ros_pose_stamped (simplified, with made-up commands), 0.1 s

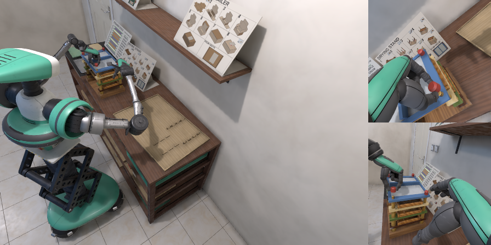R 530 -55 393, 10 64 -76, 84 36 41, 96, tips 15 -12 123, 21 106 124, 4 106 125, -13 107 122, -28 104 102. L 591 174 320, -1 -3 -100, -87 49 0, 7, tips 16 -30 124, 16 -60 125, 7 -46 62, -10 -43 56, -22 -42 51. Base. Camera -401 -881 1191, 66 21 -72, 42 -90 12
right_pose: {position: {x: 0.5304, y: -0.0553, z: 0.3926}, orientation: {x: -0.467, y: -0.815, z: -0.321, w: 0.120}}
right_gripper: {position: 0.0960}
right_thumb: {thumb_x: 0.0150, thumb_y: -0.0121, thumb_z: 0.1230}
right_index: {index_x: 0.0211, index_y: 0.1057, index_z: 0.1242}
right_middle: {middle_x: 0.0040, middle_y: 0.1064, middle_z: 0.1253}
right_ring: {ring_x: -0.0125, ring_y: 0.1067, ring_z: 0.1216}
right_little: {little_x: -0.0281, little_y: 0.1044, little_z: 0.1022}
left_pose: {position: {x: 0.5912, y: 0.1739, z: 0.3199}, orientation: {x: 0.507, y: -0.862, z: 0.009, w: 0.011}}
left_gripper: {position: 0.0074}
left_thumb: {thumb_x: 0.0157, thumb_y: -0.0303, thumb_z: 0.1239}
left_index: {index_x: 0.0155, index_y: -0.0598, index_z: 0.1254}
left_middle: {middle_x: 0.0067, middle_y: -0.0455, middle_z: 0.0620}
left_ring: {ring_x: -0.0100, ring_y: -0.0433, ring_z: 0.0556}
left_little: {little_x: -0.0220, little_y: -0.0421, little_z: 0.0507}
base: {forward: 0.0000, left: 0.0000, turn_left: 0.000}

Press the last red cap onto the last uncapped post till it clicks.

right_pose: {position: {x: 0.5306, y: -0.0548, z: 0.3926}, orientation: {x: -0.467, y: -0.815, z: -0.321, w: 0.120}}
right_thumb: {thumb_x: 0.0149, thumb_y: -0.0120, thumb_z: 0.1231}
right_index: {index_x: 0.0211, index_y: 0.1056, index_z: 0.1243}
right_middle: {middle_x: 0.0039, middle_y: 0.1063, middle_z: 0.1253}
right_ring: {ring_x: -0.0126, ring_y: 0.1067, ring_z: 0.1216}
right_little: {little_x: -0.0282, little_y: 0.1043, little_z: 0.1022}
left_pose: {position: {x: 0.5938, y: 0.1803, z: 0.3038}, orientation: {x: 0.511, y: -0.859, z: 0.015, w: -0.007}}
left_gripper: {position: 0.0000}
left_thumb: {thumb_x: 0.0158, thumb_y: -0.0401, thumb_z: 0.1217}
left_index: {index_x: 0.0166, index_y: -0.0503, index_z: 0.1223}
left_middle: {middle_x: 0.0066, middle_y: -0.0456, middle_z: 0.0619}
left_ring: {ring_x: -0.0101, ring_y: -0.0436, ring_z: 0.0555}
left_little: {little_x: -0.0216, little_y: -0.0421, little_z: 0.0506}
base: {forward: -0.0002, left: 0.0000, turn_left: 0.000}
